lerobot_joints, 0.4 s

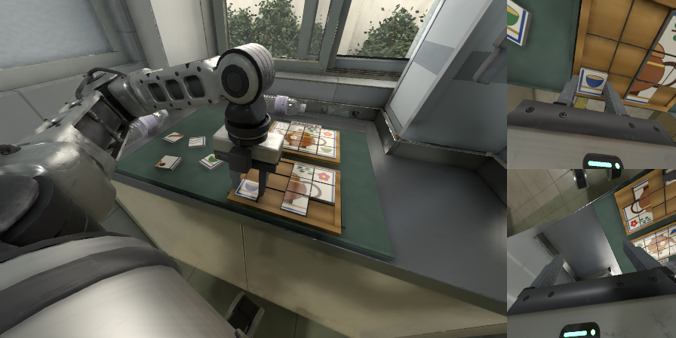R joints 145 22 -113 80 -41 101 -127, 399 -100 261, 0 0 -100, 0 100 0, 110. L joints 89 57 -72 134 102 -103 -87, 302 190 35, 0 0 -100, 24 -97 0, 46. Torso joints 219. Base. Head 34 42. Camera 109 47 299, 61 42 -67, 56 -83 0
{"right_j1.pos": 145.0, "right_j2.pos": 21.6, "right_j3.pos": -112.7, "right_j4.pos": 80.0, "right_j5.pos": -41.0, "right_j6.pos": 100.8, "right_j7.pos": -127.3, "right_grip.pos": 100, "left_j1.pos": 89.1, "left_j2.pos": 56.8, "left_j3.pos": -71.8, "left_j4.pos": 134.4, "left_j5.pos": 102.1, "left_j6.pos": -102.9, "left_j7.pos": -87.2, "left_grip.pos": 42, "t1.pos": 219.4, "forward.pos": 0.0, "left.pos": 0.0, "turn_left.pos": 0.0, "pan.pos": 34.4, "tilt.pos": 42.0}

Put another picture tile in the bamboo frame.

{"right_j1.pos": 145.0, "right_j2.pos": 21.6, "right_j3.pos": -112.7, "right_j4.pos": 80.1, "right_j5.pos": -41.0, "right_j6.pos": 100.8, "right_j7.pos": -127.3, "right_grip.pos": 100, "left_j1.pos": 88.9, "left_j2.pos": 56.8, "left_j3.pos": -72.0, "left_j4.pos": 134.5, "left_j5.pos": 101.7, "left_j6.pos": -102.7, "left_j7.pos": -87.2, "left_grip.pos": 56, "t1.pos": 219.4, "forward.pos": -0.1, "left.pos": 0.0, "turn_left.pos": 0.0, "pan.pos": 34.3, "tilt.pos": 42.0}
